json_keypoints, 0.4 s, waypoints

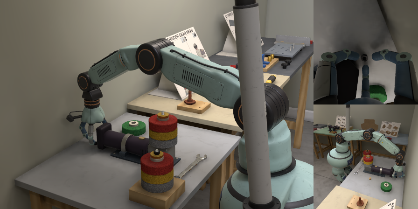R 648 -106 13, 1 1 -100, 44 -90 0, 33, tips 0 -25 133, 21 12 132, -21 12 133. Base. Camera -313 1078 747, 46 -81 -36, -87 -49 -2
{"arm": {"points": [647.3, -106.7, 133.3, 636.9, -82.3, 13.3, 660.0, -129.8, 13.2], "thumb": [0.0, -24.9, 132.9], "index": [21.1, 12.0, 132.1], "middle": [-21.0, 11.7, 132.7]}, "base": [0.0, 0.0, 0.000]}

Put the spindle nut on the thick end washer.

{"arm": {"points": [647.2, -107.2, 119.7, 636.7, -82.7, -0.2, 660.0, -130.4, -0.3], "thumb": [0.0, -24.7, 132.8], "index": [22.0, 12.5, 132.5], "middle": [-21.3, 11.8, 132.9]}, "base": [-0.2, 0.2, 0.000]}
